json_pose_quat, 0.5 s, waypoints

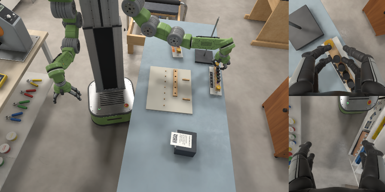R 423 -263 62, 0 0 -100, 0 100 0, 126, tips 18 -74 147, 18 74 147, -18 74 147, -18 -74 147. L 324 775 100, -22 26 -94, 76 65 0, 28, tips 18 22 146, 18 -21 147, -18 -20 146, -18 21 146. Base. Camera 1224 15 1143, -56 15 -82, 19 98 5
{"right": {"position": [0.423, -0.263, 0.062], "rotation": [0.000, 0.000, -1.000, 0.000], "gripper": 0.126, "thumb": [0.018, -0.074, 0.147], "index": [0.018, 0.074, 0.147], "middle": [-0.018, 0.074, 0.147], "ring": [-0.018, -0.074, 0.147]}, "left": {"position": [0.324, 0.775, 0.100], "rotation": [0.158, -0.415, -0.893, -0.072], "gripper": 0.028, "thumb": [0.018, 0.022, 0.146], "index": [0.018, -0.021, 0.147], "middle": [-0.018, -0.020, 0.146], "ring": [-0.018, 0.021, 0.146]}, "base": [0.000, 0.000, 0.000]}

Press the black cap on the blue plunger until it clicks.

{"left": {"position": [0.323, 0.774, 0.116], "gripper": 0.022, "thumb": [0.018, 0.021, 0.146], "index": [0.018, -0.019, 0.146], "middle": [-0.018, -0.018, 0.146], "ring": [-0.018, 0.018, 0.146]}}
